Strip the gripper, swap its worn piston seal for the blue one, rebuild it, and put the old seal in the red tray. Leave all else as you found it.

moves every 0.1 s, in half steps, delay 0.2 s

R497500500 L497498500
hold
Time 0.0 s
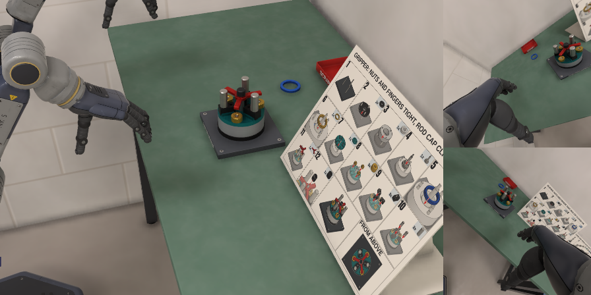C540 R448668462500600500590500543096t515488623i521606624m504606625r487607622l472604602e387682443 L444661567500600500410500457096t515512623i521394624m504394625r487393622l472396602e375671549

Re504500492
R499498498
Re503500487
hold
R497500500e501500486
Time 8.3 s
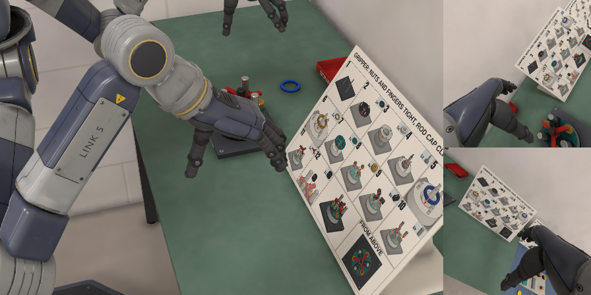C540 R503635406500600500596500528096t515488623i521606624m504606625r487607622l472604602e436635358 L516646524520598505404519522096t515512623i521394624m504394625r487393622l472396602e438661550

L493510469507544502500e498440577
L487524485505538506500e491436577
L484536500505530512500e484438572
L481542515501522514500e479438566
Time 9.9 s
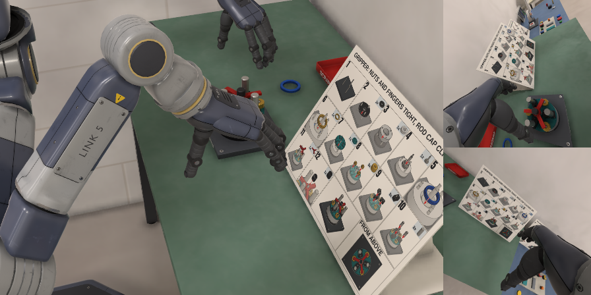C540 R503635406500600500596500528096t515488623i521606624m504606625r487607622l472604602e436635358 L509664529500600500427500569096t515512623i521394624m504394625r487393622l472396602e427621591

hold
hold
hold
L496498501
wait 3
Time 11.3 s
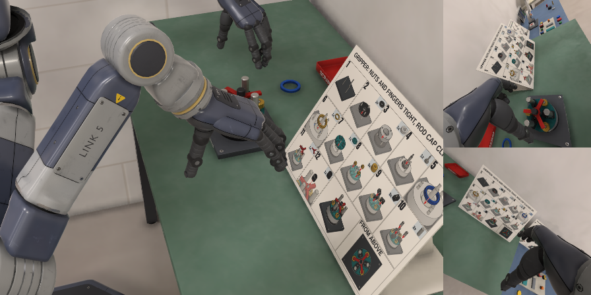C540 R503635406500600500596500528096t515488623i521606624m504606625r487607622l472604602e436635358 L509663529500600500427500569096t515512623i523395624m505394625r487437614l474422609e427622591

Lr500500491l500498486
Lr500499497
L498492501l501500498
L497486500t500498501i500503501m500502500l501500498
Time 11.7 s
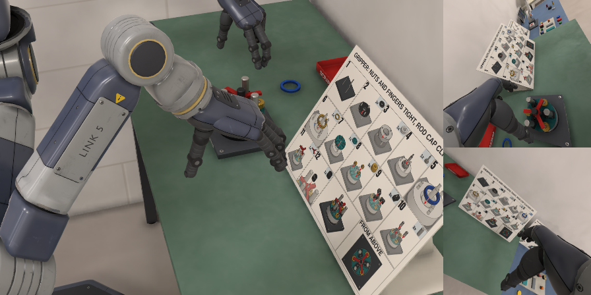C540 R503635406500600500596500528096t515488623i521606624m504606625r487607622l472604602e436635358 L509663529500600500427500569096t515512623i524395624m506394625r490460568l478461563e427622591

L497492500t500490501i500513501m500510500
L497506500t500489501i500515501m500512500l500500499
L499518498t500486501i500512500m500512500
L499524498t500488500i500510500m500512500
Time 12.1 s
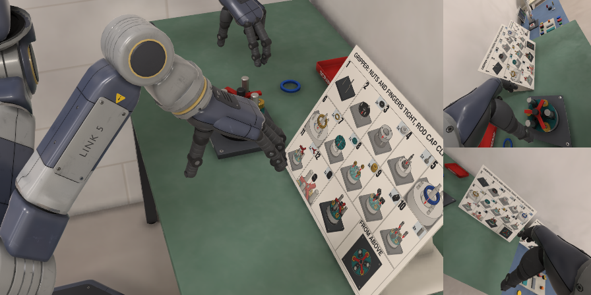C540 R503635406500600500596500528096t515488623i521606624m504606625r487607622l472604602e436635358 L509662529500600500427500569096t515509624i524399626m506397625r490460566l479461560e427621591

L497528500t500487500i500511500m500512500
L497528500t500488500i500511500m500512500
L497528500t500488500i500511500m500512500
L499528498t500489500i500512500m500512500
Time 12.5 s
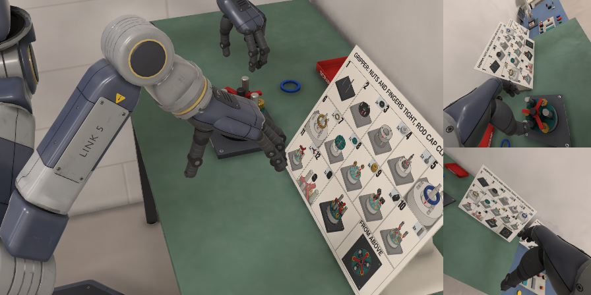C540 R503635406500600500596500528096t515488623i521606624m504606625r487607622l472604602e436635358 L509666528500600500428500569068t515495625i524413626m506411625r490459566l478461560e427624590

L499528498500500497500t500491500i500508500m500512500e496512498
L497528500t500491500i500506500m500505500e499506498
L497528500t500497500i500503500m500505500e497512497
L497528500t500497500
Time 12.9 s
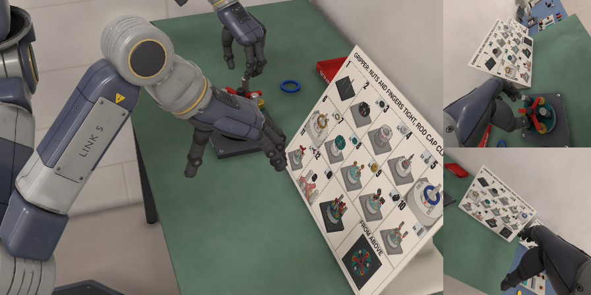C540 R503634406500600500596500528096t515488623i521606624m504606625r487607622l472604602e436635358 L509673528500600500428500569036t515480625i524429626m506428625r490459566l478461560e426627590

L497520500t500496499i500504499m500504499
L497510500t500499500i500501500m500501500
L497504500t500499500
hold
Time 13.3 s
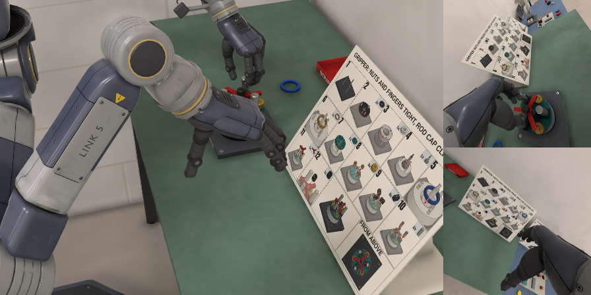C540 R503635406500600500596500528096t515488623i521606624m504606625r487607622l472604602e436635358 L509679528501600500428500569027t515475624i524433626m506433625r490459566l478461560e426630589

hold
L498500501
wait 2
L497510500
L497520500
